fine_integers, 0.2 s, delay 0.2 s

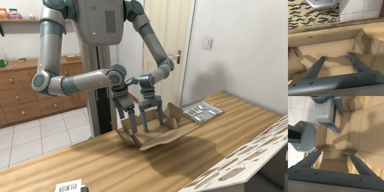R 546 -84 104, 0 17 -98, 100 -1 -1, 120. L 544 82 18, 32 0 -95, -2 100 0, 100. Base. Camera 1107 -373 567, -74 50 -45, 55 83 2
54609,-8382,10368,-21411,-21134,-1809,11994,54367,8187,1777,-221,28148,22,10014,0,0,0

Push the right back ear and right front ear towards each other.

54539,-8029,8144,-21437,-21109,-1879,10287,54398,8321,528,-235,28174,-56,10035,0,4,4
